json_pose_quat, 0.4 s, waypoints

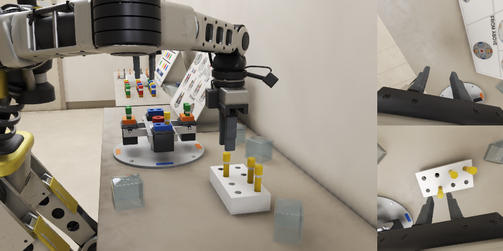R 451 -241 114, 0 0 -100, 0 -100 0, 29. L 329 333 171, 0 0 -100, 82 -57 0, 46. Base. Camera 225 -960 367, 19 94 -28, 98 -20 0
{"right": {"position": [0.451, -0.241, 0.114], "rotation": [0.001, -1.000, -0.001, 0.000], "gripper": 0.029}, "left": {"position": [0.329, 0.333, 0.171], "rotation": [0.001, 0.887, 0.461, -0.002], "gripper": 0.046}, "base": [0.000, 0.000, 0.000]}

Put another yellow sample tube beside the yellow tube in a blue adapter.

{"right": {"position": [0.451, -0.241, 0.079]}}
